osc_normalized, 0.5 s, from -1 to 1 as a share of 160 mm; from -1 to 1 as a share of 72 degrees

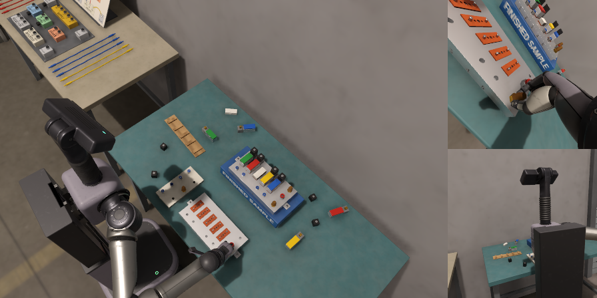R 316 -397 898, -1 0 -100, 98 20 -1, 5, tips 12 27 104, 13 52 106, 6 38 52, -9 36 47. Base. Camera 65 -663 2323, 33 39 -86, 80 -59 4

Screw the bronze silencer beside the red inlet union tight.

[0.003, -0.002, 0.001, 0.001, -0.002, -0.648, 1.00, 0.008, 0.001, 0.000, 0.000, 0.000, 0.000, 0.000, 0.000, 0.000, 0.000, 0.000, 0.000, 0.000, 0.000, 0.000]
